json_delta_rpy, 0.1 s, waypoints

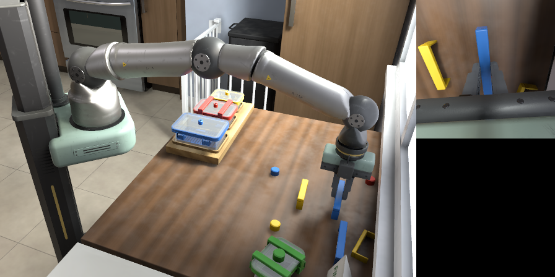R 539 -531 51, 0 0 -100, 71 -70 0, 15. Base. Camera -36 -1087 686, 31 78 -55, 93 -37 1

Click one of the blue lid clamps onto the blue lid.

{"arm": {"position": {"x": -3.6, "y": 6.7, "z": 16.4}, "rotation": {"roll": 0.0, "pitch": 0.7, "yaw": 0.5}, "grip": 0.00}, "base": {"forward": 0.2, "left": 0.0, "turn_left": 0.0}}
